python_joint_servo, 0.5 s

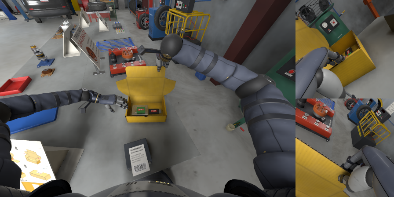R joints 85 27 -71 101 44 -90 66, 613 -62 1106, 19 1 -98, 98 1 19, 0, tips 16 40 123, 22 52 125, 6 52 125, -13 52 122, -28 50 109. L joints 81 53 -114 81 -11 52 69, 504 187 870, 1 -45 -89, -1 89 -45, 96, tips 15 9 124, 21 -101 126, 4 -102 125, -13 -104 122, -28 -102 103. Torso joints 703. Base. Head 0 49. Camera 127 -1 1412, 66 0 -75, 0 -100 0
right.servo_j([1.482, 0.466, -1.232, 1.769, 0.763, -1.564, 1.145])
right.gripper.move(0.000)
right.move_thumb(0.016, 0.040, 0.123)
right.move_index(0.022, 0.052, 0.125)
right.move_middle(0.006, 0.052, 0.125)
right.move_ring(-0.013, 0.052, 0.122)
right.move_little(-0.028, 0.050, 0.109)
left.servo_j([1.414, 0.929, -1.997, 1.415, -0.192, 0.909, 1.197])
left.gripper.move(0.096)
left.move_thumb(0.015, 0.009, 0.124)
left.move_index(0.021, -0.101, 0.126)
left.move_middle(0.004, -0.102, 0.125)
left.move_ring(-0.013, -0.104, 0.122)
left.move_little(-0.028, -0.102, 0.103)
torso.move(0.703)
base.move(0.000, 0.000, 0.000)
head.move(-0.001, 0.856)

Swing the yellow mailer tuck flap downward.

right.servo_j([1.432, 0.528, -1.336, 1.978, 0.409, -1.526, 1.328])
right.move_thumb(0.022, 0.079, 0.099)
right.move_index(0.019, 0.030, 0.113)
right.move_middle(0.005, 0.039, 0.118)
right.move_ring(-0.011, 0.042, 0.117)
left.servo_j([1.420, 0.921, -2.012, 1.412, -0.210, 0.898, 1.211])
left.gripper.move(0.081)
left.move_thumb(0.015, 0.010, 0.124)
left.move_index(0.021, -0.099, 0.126)
left.move_middle(0.003, -0.098, 0.126)
torso.move(0.702)
head.move(0.001, 0.856)
